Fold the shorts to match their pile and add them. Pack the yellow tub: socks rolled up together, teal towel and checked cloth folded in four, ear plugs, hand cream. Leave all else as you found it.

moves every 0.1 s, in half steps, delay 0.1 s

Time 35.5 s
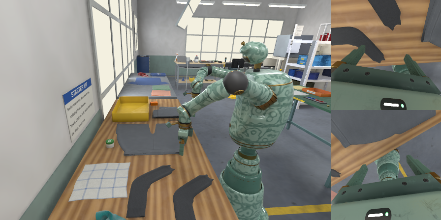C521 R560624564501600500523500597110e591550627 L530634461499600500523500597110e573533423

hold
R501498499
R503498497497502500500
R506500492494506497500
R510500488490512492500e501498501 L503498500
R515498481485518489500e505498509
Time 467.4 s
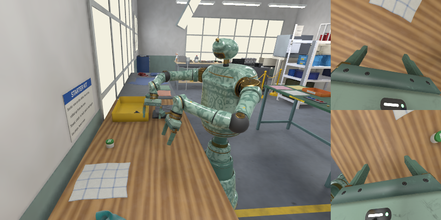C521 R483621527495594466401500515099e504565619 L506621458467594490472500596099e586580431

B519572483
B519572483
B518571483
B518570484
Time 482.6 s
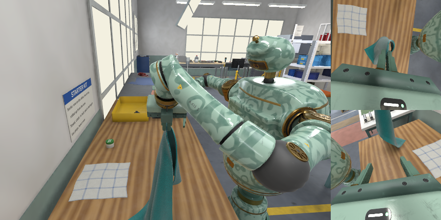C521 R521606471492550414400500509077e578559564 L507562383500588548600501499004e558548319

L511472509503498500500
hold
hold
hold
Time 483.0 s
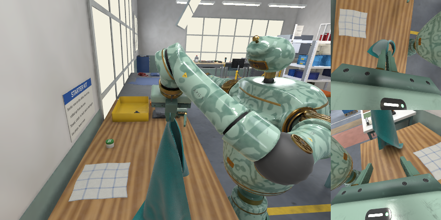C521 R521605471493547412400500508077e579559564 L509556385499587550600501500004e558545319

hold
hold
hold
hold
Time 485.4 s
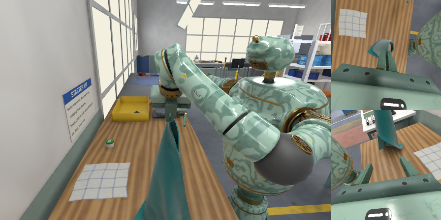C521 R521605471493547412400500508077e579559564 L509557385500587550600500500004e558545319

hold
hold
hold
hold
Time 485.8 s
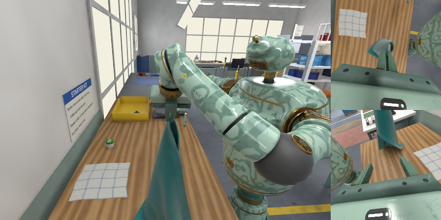C521 R521605471493547412400500508077e579559564 L509557385500587550600500500004e558545319

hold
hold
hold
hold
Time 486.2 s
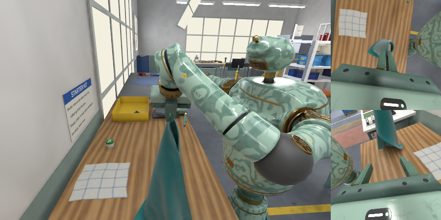C521 R521605471493547412400500508077e579559564 L509557385500587550600500500004e558545319

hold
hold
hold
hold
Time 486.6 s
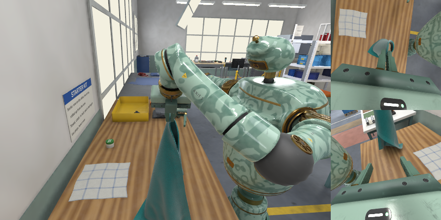C521 R521605471493547412400500508077e579559564 L509557385500587550600500500004e558545319

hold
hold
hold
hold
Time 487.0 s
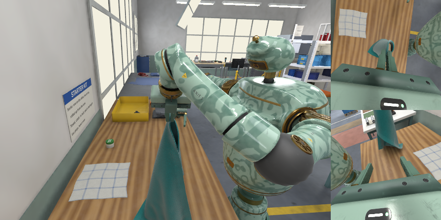C521 R521605471493547412400500508077e579559564 L509557385500587550600500500004e558545319

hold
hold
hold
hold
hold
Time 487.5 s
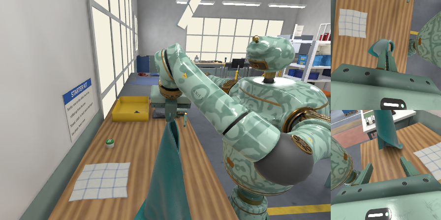C521 R521605471493547412400500508077e579559564 L509557385500587550600500500004e558545319

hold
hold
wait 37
R503494500 L500492500
R503482500e503482500 L501480499e504478502
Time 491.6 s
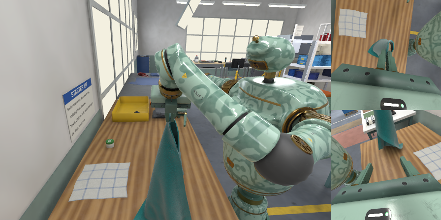C521 R521605471493547412400500508077e579559564 L509557385500587550600500500004e558545319

R503468500e500466500 L503468500e508462500
R503456500e500456500 L503456500e510450502
R503448500e503454500 L503448500e508444506
R500440500e503452500 L500440500e508440506
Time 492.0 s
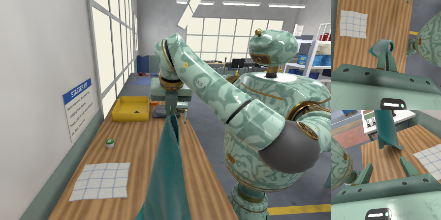C521 R522599471493547412400500508077e579552564 L509550385500587550600500500004e559538320

R500444500e503454500 L500444500e505444506
R500452500e503458500 L501450499e507450505
R500456500e500460500 L501456499e506456503
R500456500e500460500 L500456500e504456504
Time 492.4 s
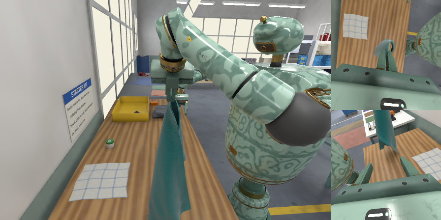C521 R521587471493547412400500508077e580542564 L509538385500587550600500500004e561525321

R500456500e501460499 L500456500e504454504
R501458499e501462499 L500458500e504456502
R501460499e500462500 L500460500e503458503
R500460500e500462500 L500460500e503460503
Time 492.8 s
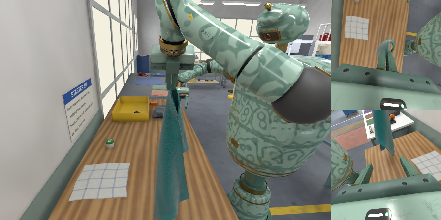C521 R521577471493547412400500508077e580534564 L509529385500587550600500500004e562516322

R500466500e500464500 L500464500e503464500
R500476500e499470499 L500476500e503472497
Re499486499
hold
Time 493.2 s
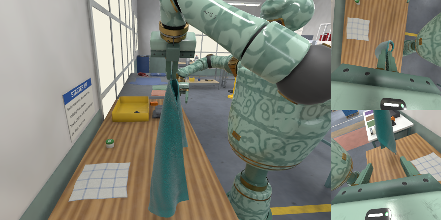C521 R521570471493547412400500508077e580526563 L509522385500587550600500500004e562508322

hold
hold
hold
R502512496499502501500 L501498499499494499500
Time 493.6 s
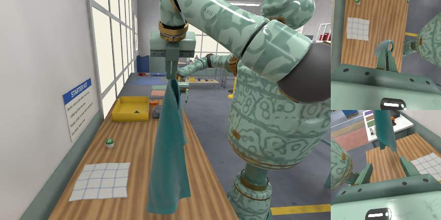C521 R521570471493547412400500508077e580526563 L509522385500587550600500500004e562508322

R502528490499504501500 L500500494496488498500
R502534490497504500500 L500502494496486498500
R502534490497504500500 L500502494496486498500
R501536489 L500502492493486498500
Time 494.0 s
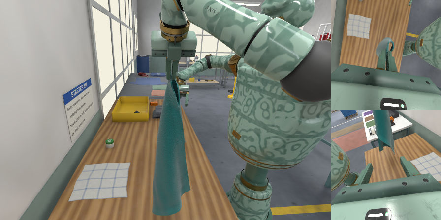C521 R521575470491546412401500510077e579528563 L508522384497588548600499507004e563507321

R501536489500504500500 L500500492494484497500
R502536490497506500500 L500502494494484497500
R502538490499506501500 L502502493494484497500
R502542487499506501500 L500502492493482498500
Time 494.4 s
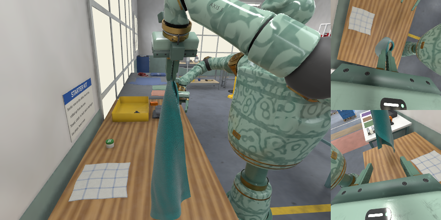C521 R521583467488545411401500513077e577531562 L508523383494590543598498518004e564505321

R502542487497506500500 L500502492493482498500
R502542487497506500500 L500502492494482497500
R502544487499504501500 L500500492494482497500
R501544486499504501500 L500502492492482497500
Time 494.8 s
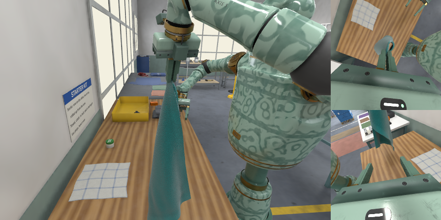C521 R522593464484543411402500518077e575536561 L508524381490592538595497531004e565504320

R501544486497506500500 L500504492492482497500
R501544489497506500500 L502502493493482498500
R502544487499506501500e506544489 L502502493494482497500
R502542487499506501500e510546488 L500502492494482497500
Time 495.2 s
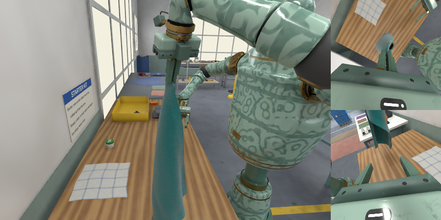C521 R522603461481541411402500521077e573544558 L508524379488594531590497544004e566501320

R502542487497506500500e510544488 L500502492493482498500
R501540489e511544485 L502500490493482498500
R501540489500504500500e513544485 L502502490494482497500
R501538489499506501500e516542485 L502500493494484497500
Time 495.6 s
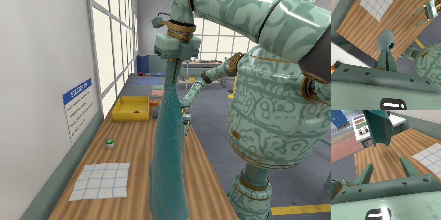C521 R522612458478540411403500524077e575554555 L508525378486596525583498555004e567499320

R502536490499506501500e519544482 L502502493494486497500
R500536492499506501500e519542482 L500502494493486498500
R502536490e519540480 L502502493493484498500
R502534490497504500500e521540478 L502500493494486497500
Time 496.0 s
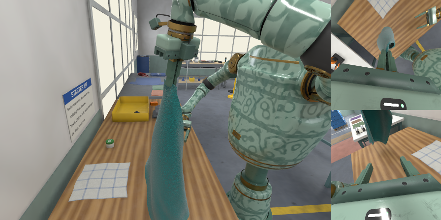C521 R522621456474538411404500528077e579564551 L508526376485597519577499564004e568497320

R500530492e519536480 L502500493496488498500
R500518494500504500500 L502500496497492500500
R501506499
R500500500500500500500
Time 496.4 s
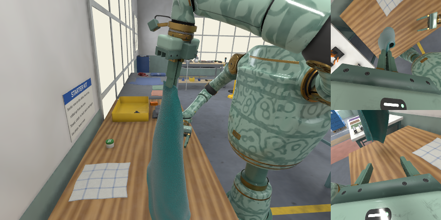C521 R522627454472537412405500530077e583571547 L508526375485598515571500571004e568495321

L501500501
hold
hold
hold
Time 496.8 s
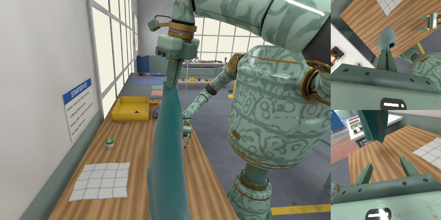C521 R522627454472537412405500530077e583571547 L508526375485598515571500571004e568495321

B499500500
B492497497
B482492494
R507498505 L508494506500498500500 B473488491
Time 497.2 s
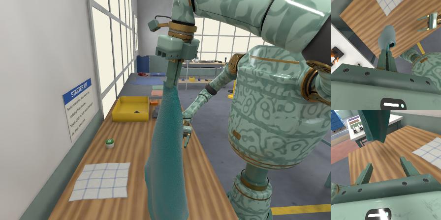C521 R523627455472537412405500531077e585571548 L508527375485598515571500570004e569495322

B466485488
L507496505 B460483486
B457481486
B456481486
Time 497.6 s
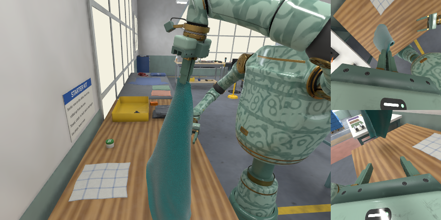C521 R538627467469537413406500534077e602571558 L521526389486598515573500568004e578495332

B459482486
B464484488
B471487490
B480491493
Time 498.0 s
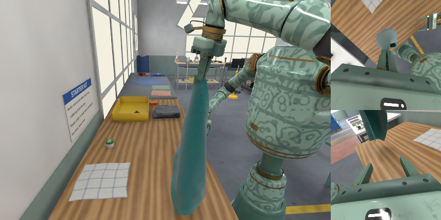C521 R556627481465537414407500538077e623571569 L536526403486598516575500566004e590495344

B490496497
hold
hold
hold
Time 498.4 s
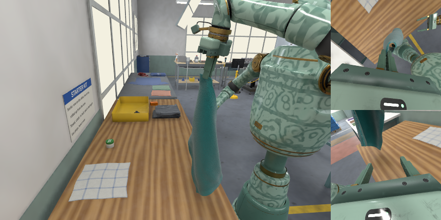C521 R561627485464537414408500539077e630571572 L540526407486598516576500565004e594495348

hold
hold
hold
hold
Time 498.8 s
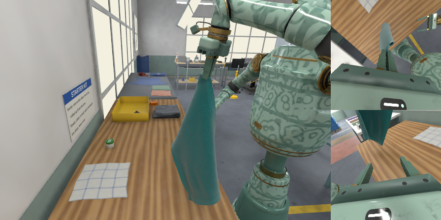C521 R561627485464537414408500539077e630571572 L540526407486598516576500565004e594495348

hold
hold
hold
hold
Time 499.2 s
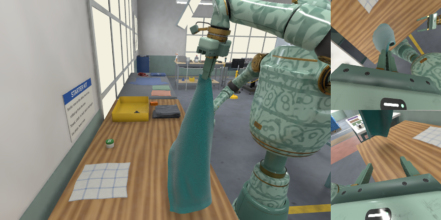C521 R561627485464537414408500539077e629571572 L540526407487598516576500565004e594495348

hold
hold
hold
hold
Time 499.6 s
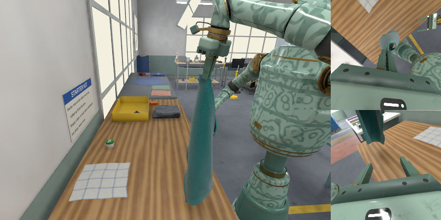C521 R561627485464537414408500539077e629571572 L540526407487598516576500565004e594495348

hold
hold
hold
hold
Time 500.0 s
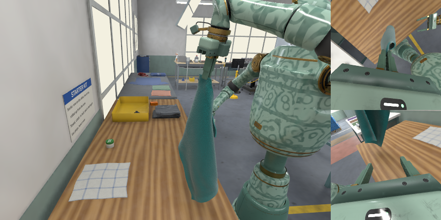C521 R561627485464537414408500539077e629571572 L540526407487598516576500565004e594495348

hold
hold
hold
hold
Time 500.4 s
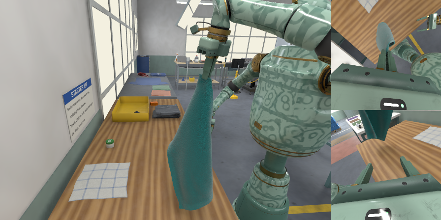C521 R561627485464537414408500539077e629571572 L540526407487598516576500565004e594495348

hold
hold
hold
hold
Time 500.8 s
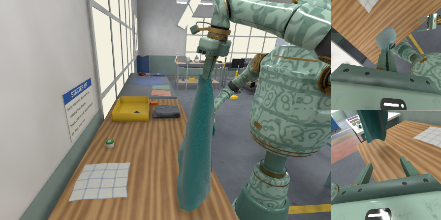C521 R561627485464537414408500539077e629571572 L540526407487598516576500565004e594495348

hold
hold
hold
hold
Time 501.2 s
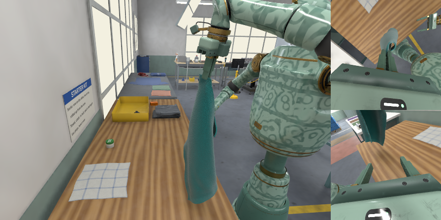C521 R561627485464537414408500539077e629571572 L540526407487598516576500565004e594495348

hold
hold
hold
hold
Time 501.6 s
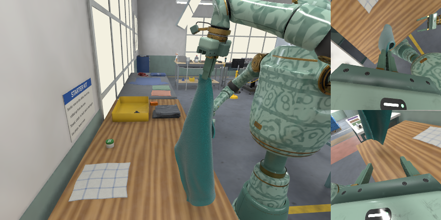C521 R561627485464537414408500539077e629571572 L540526407487598516576500565004e594495348

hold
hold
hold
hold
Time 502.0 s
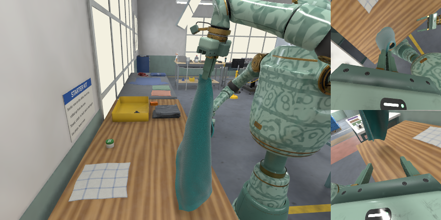C521 R561627485464537414408500539077e629571572 L540526407487598516576500565004e594495348

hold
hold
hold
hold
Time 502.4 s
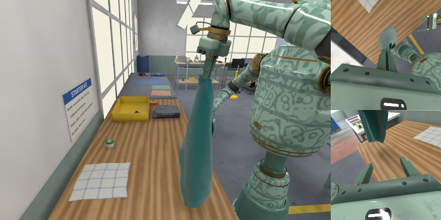C521 R561627485464537414408500539077e629571572 L540526407487598516576500565004e594495348

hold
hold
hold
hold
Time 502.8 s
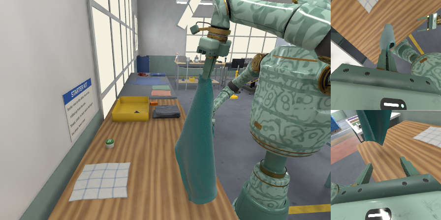C521 R561627485464537414408500539077e629571572 L540526407487598516576500565004e594495348

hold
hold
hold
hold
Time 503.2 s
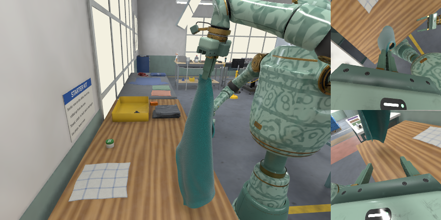C521 R561627485464537414408500539077e629571572 L540526407487598516576500565004e594495348

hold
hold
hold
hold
